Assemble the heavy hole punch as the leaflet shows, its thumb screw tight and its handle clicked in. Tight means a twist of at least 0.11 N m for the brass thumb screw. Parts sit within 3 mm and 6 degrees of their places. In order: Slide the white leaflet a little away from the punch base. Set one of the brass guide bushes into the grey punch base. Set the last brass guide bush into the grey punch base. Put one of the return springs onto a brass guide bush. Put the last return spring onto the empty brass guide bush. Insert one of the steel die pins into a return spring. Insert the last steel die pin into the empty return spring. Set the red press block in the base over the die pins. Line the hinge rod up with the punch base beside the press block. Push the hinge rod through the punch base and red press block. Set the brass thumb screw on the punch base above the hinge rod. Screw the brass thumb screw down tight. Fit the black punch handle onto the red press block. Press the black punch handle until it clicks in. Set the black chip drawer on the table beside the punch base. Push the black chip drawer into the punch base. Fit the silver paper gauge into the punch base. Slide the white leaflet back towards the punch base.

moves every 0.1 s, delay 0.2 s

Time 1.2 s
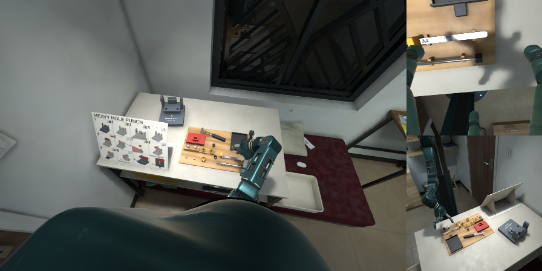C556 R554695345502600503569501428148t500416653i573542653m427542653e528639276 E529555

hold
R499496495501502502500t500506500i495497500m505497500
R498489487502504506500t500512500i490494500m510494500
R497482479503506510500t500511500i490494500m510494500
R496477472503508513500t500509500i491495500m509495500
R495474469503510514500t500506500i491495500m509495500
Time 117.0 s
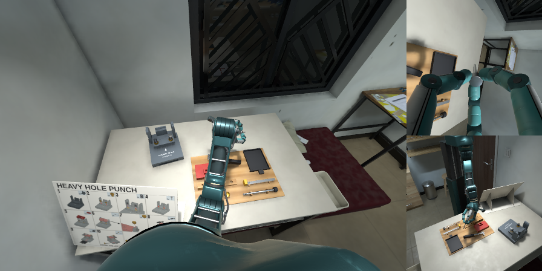C550 R540635369564552556570430486014t500487652i515508652m487508652e504638287 E474550

R499487518499485488500
R500486518498485488500
R500487518498485488500
R499487518498485488500
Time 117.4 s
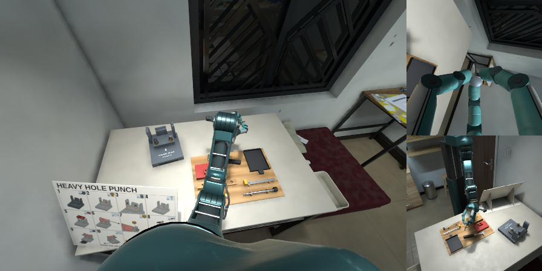C550 R540630377559543569557418502014t500487652i515508652m487508652e505635290 E474550

R497489517498485488500
R495490516498485488500
R493492515497485488500
R491492515497485489500
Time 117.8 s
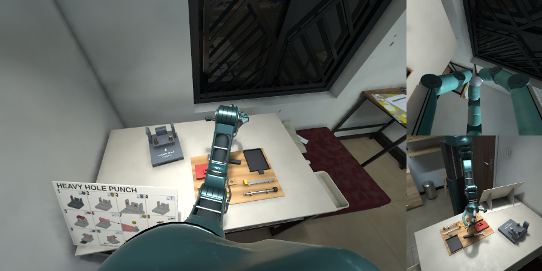C550 R539625384549536579540410516014t500487652i515508652m487508652e506632294 E474550

R490493515497484489500
R491493515497484489500t500513493i481489488m518491489
R491493515497485489500
R490494514497485489500
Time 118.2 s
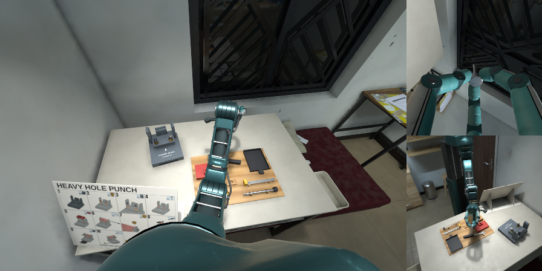C550 R535622391535532588519406527014t500487652i515508652m487508652e507629297 E474550

R488495512497484489500
R487497511497484489500
R486498510497485489500
R485498509497485489500
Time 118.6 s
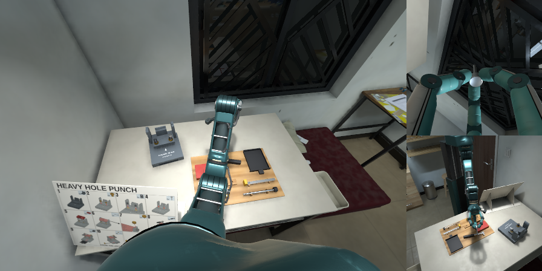C550 R530620397520532593497406533014t500487652i515508652m487508652e507627300 E474550

R485499508497485490500
R490500506498491494500
R496500502499497498500
hold
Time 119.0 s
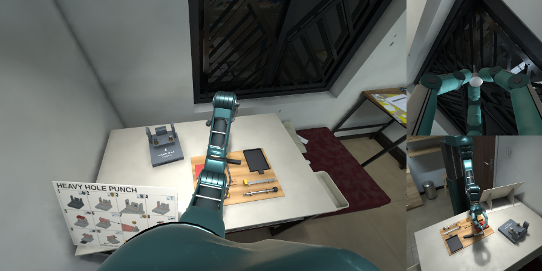C550 R524619400506534594478409535014t500487652i515508652m487508652e506625302 E474550

hold
R494499504499494496500
R487499508497487491500
R483500509496484489500
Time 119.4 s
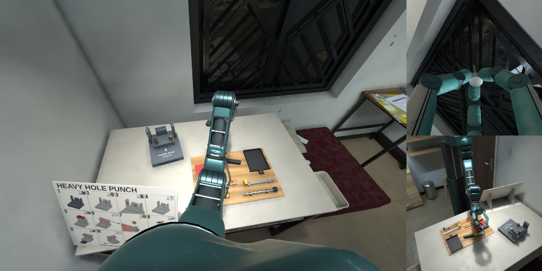C550 R523619401504535594474410535014t500487652i515508652m487508652e506624303 E474550

R483501508496484489500
R482502506497484490500
R481503503497484490500
R481504502496484489500
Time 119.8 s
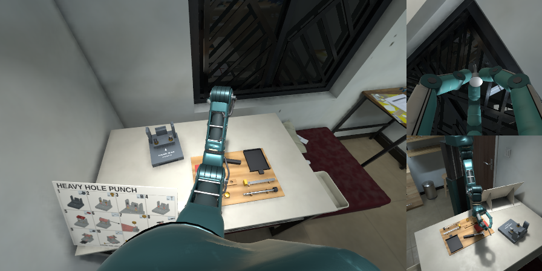C550 R515620404488541590453417531014t500487652i515508652m487508652e505621305 E474550

R481504503496484489500
R481505503496484490500m518491489
R480505503497484490500m518491489
R480504503497484490500m518491489
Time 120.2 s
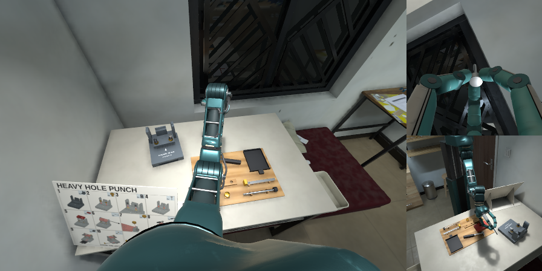C550 R506622406474549583434428522014t500487652i515508652m487508652e503619308 E474550

R480504502496484490500m518491489
R480505500496484490500m518491489
R480506498497484490500m518491489
R480507497497484490500m518491489
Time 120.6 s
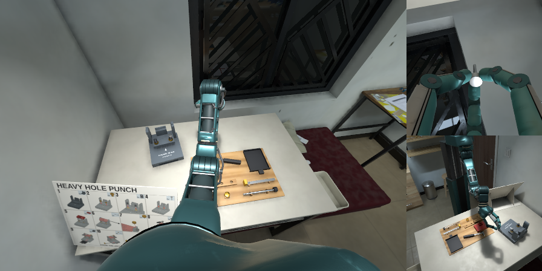C550 R497624406463558573421440508014t500487652i515508652m487508652e500616310 E474550

R479507497497484490500m518491489
R480507497496484490500m518491489
R480507497496484490500m518491489
R479506497497484489500m518491489
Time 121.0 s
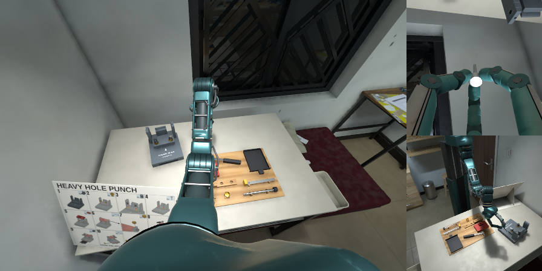C550 R489628405456567560413452491014t500487652i515508652m487508652e496614312 E474550

R479507497497484490500m518491489
R479507496497484490500m518491489
R479506495497484490500m518491489
R478507494497484490500m518491489
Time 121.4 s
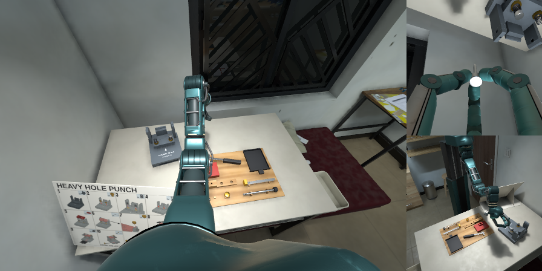C550 R480631403455577545411465471014t500487652i515508652m487508652e492612313 E474550

R479507494498484490500m518491489
R479506493498484490500m518491489
R478506493497484490500m518491489
R478507493497484490500i481489487m518491489
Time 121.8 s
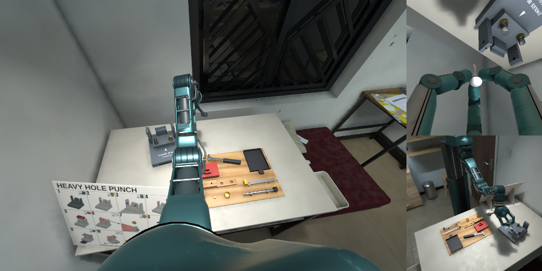C550 R471634400458585531416476452014t500487652i515508652m487508652e486610314 E474550

R479507493498484490500m518491489
R478507493498484490500m518491489
R478506493498484490500t500511495i484490490m516493491
R477505491498483490500t500508496i486492492m513494493
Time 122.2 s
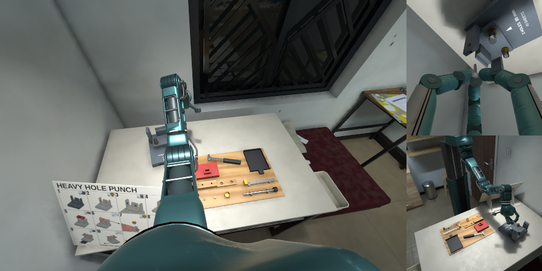C550 R462638397465592519427486434014t500487652i514508651m487508652e480608314 E474550

R476505490498484490500m513494493
R476505490499484490500m513494493
R476505490499484490500m513494493
R476505490499483490500m513494493
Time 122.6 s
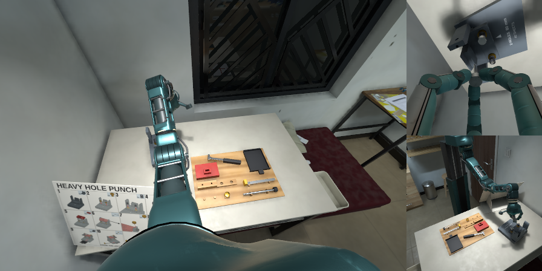C550 R452640392476597509443494418014t500486652i515508652m487508652e473607314 E474550

R475504490499483490500m513494493
R475504489499484490500m513494493
R476506490498484490500m513494493
R479516491499486492500m513494493
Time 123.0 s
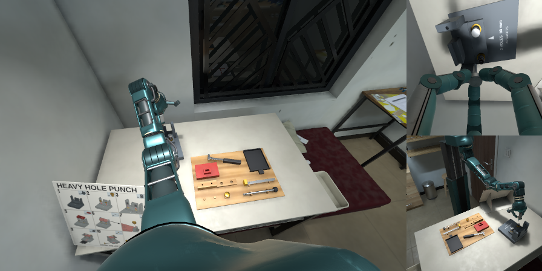C550 R442642388490599503465499406014t500486652i515508652m487508652e465605312 E474550

R483526493499488493500m513494493
R490532495m513494493
R497527499500498499500t500510495m514493492
R500517500m513494493
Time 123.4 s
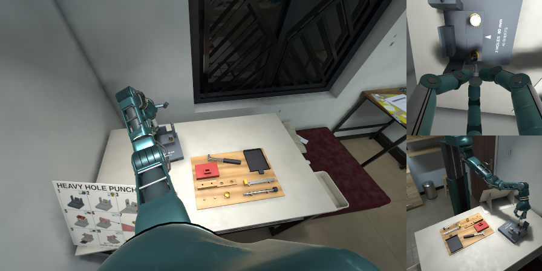C550 R435652385500600500481500402014t500486652i515508652m487508652e460606309 E474550

R500506500t500509496i487492493m513494493
Rm513494493
Rm513494493
R500501500m513494493
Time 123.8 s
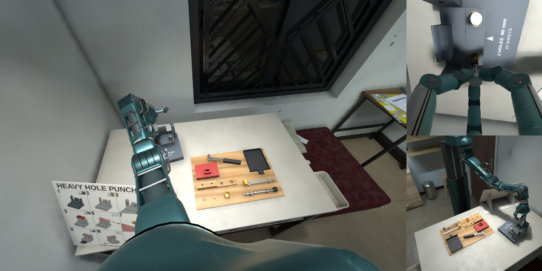C550 R435656385500600500481500402014t500486652i515508652m487508652e460607309 E474550

R501506500m513494493
R501511501500500501500m513494493
R500513501m513494493
R500512501m513494493
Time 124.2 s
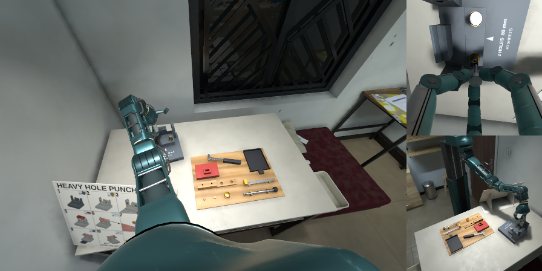C550 R435659385500600500481500402014t500486652i515508652m487508652e461607309 E474550

R500509501m513494493
R500505500
R500503500
R500504500
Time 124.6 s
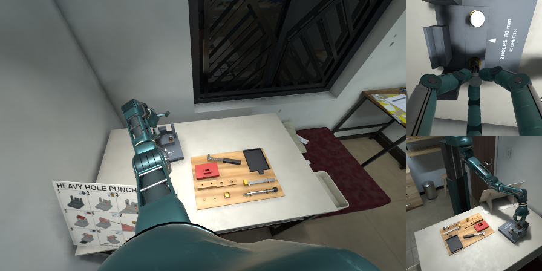C550 R435663385499600500481500402014t500486652i515508652m487508652e461608309 E474550

hold
hold
hold
R500505500
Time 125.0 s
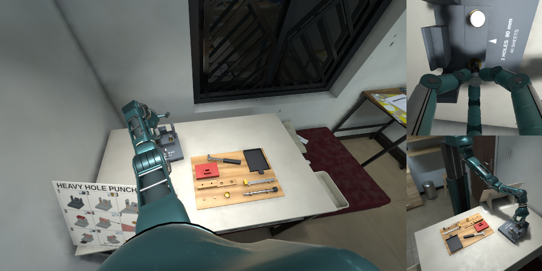C550 R435664385499600500481500402014t500486652i515508652m487508652e461608308 E474550

R500510500
R500513500
R500511500
R500507499
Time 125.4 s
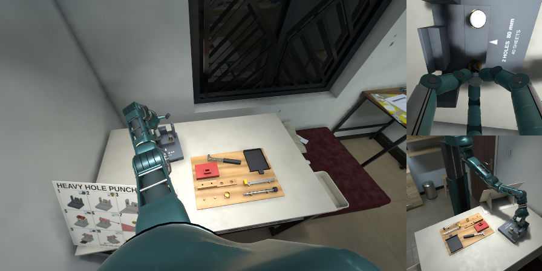C550 R435667385499600500481500402014t500486652i515508652m487508652e461607309 E474550

hold
hold
hold
hold
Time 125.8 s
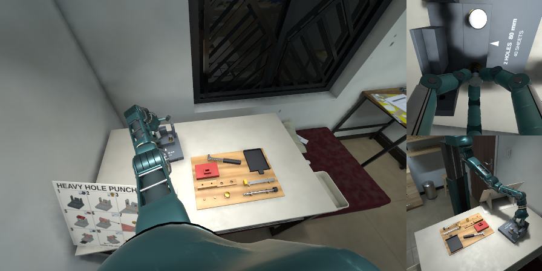C550 R435669385499600500481500402014t500486652i515508652m487508652e461608308 E474550

Rt500505498i493496497m507497497
Rt500501500i499500500m501500500
Rt500499500i501500500m499500500
R500499500t500498500i501501500m499501500
Rt500498499i501501499m498501499
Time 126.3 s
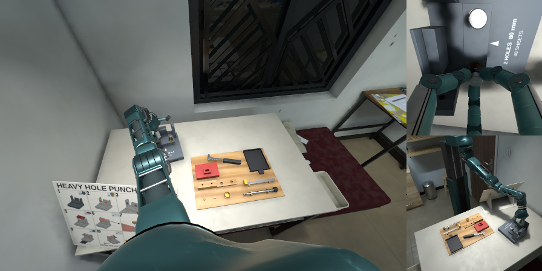C550 R435669385499600500481500402017t500485653i516509652m486508653e461608308 E474550

R500497500t500497499i502501499m498501499
R500487500t500492500i506503500m494503500
R501477501500501501500
R504473503500506505500i503502501
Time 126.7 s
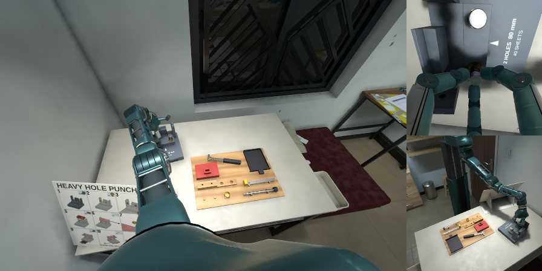C550 R435667385499600500481500402023t500481652i518511652m483510652e461608308 E474550

R508474505500511509500
R510474506500514511500
R510474506500516512500
R509473506500516512500
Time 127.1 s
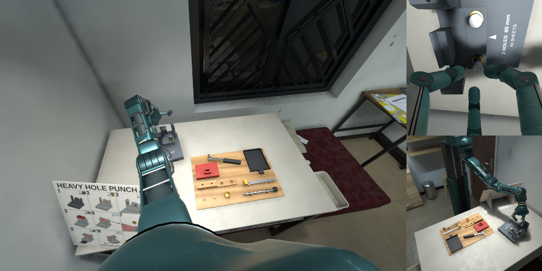C550 R437655387488599502468498405032t500476653i522513653m479512653e464608310 E474550

R509473507500515512500
R509473507500515512500
R510474507500516512500
R510475506500515512500
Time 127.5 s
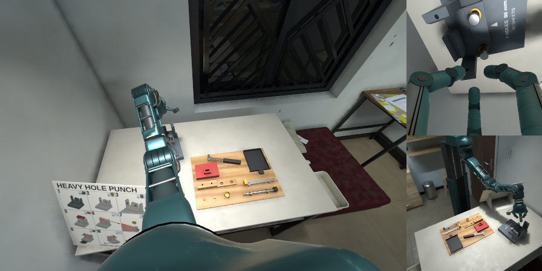C550 R441644390471596507448491415032t500476653i522512653m479512653e469608312 E474550

R511476505500515512500
R512479505500515512500
R513480504500515512500
R514480504499515512500
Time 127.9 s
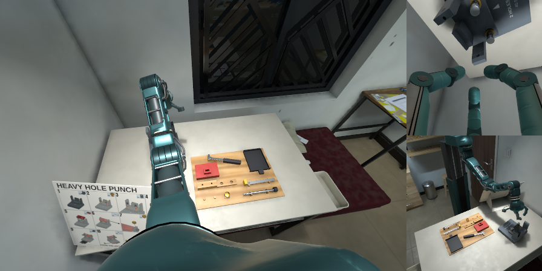C550 R445634393457589516433480429032t500476653i522512653m479512653e474607313 E474550

R514480504499515513500
R514480504500515513500
R514482504500515512500
R514483504500515512500
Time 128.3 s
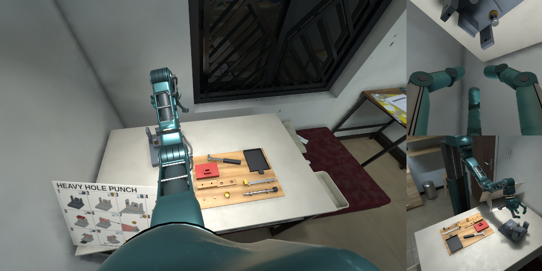C550 R451625395446580527423466445032t500476653i522512653m479512653e479608314 E474550

R515484504500515512500
R516487503500515512500
R518489503499515512500
R518489503499515512500
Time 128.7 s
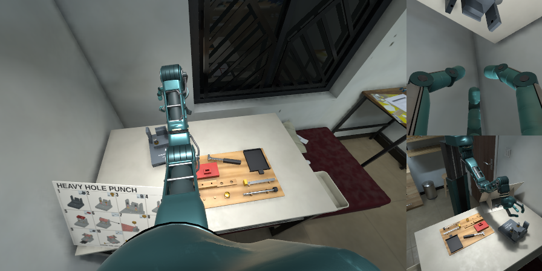C550 R457618397440569540420453463032t500476653i522512653m479512653e484609315 E474550

R519489504500515512500
R518490503500515512500
R518490503499515512500
R519492503499515512500
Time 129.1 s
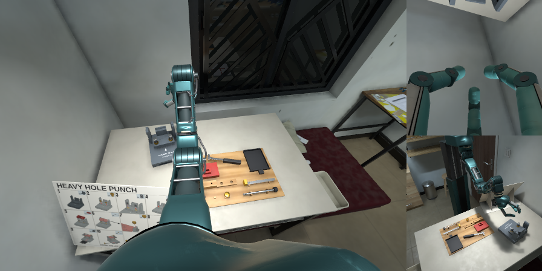C550 R465613398439559553424438481032t500476653i522512653m479512653e489611314 E474550

R520495503499515512500
R521497502499516512500
R521498502499516512500
R521499502499516511500
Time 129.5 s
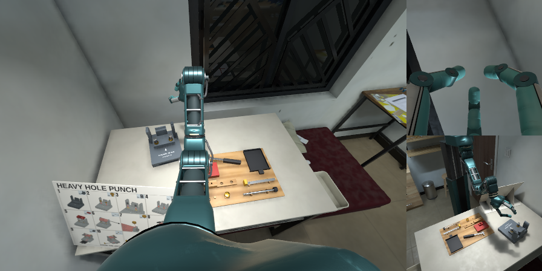C550 R473610400443549566433425498032t500476653i522512653m479512653e494613313 E474550

R521499502499515511500
R521499502498515512500
R521500502498515512500
R521502501498516511500
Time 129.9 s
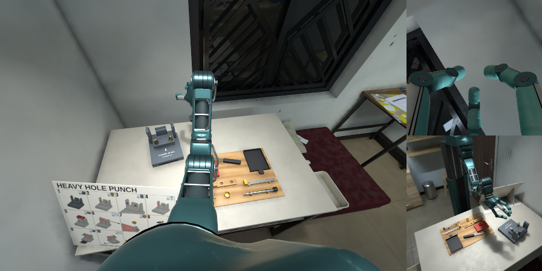C550 R483609401452541578449415514032t500476653i522512653m479512653e498616311 E474550

R522505499498516511500
R522506498498516511500
R520506499499515511500
R512504500499509507500
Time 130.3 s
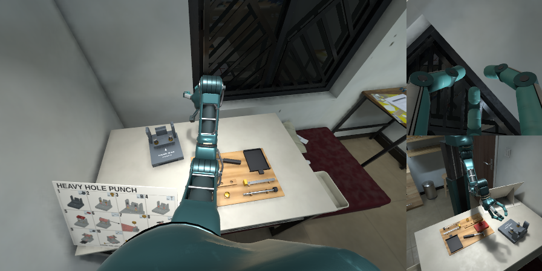C550 R492611401465537586468409526032t500476653i522512653m479512653e501619308 E474550

hold
hold
hold
hold
